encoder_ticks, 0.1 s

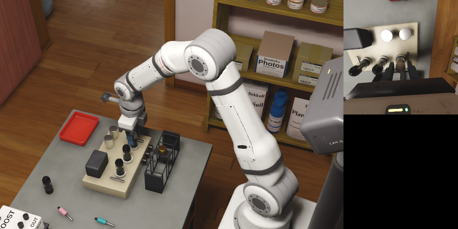R joints 14 27 112 0 41 -21, 531 -119 936, 0 0 -100, 11 -99 0, 36. Torso joints 507. Base. Camera -14 794 2162, 28 -62 -73, -91 -41 0
2211,2358,3325,2051,2511,1814,36,507,0,0,2048

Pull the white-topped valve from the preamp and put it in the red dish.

2211,2366,3327,2051,2500,1814,36,507,0,0,2048
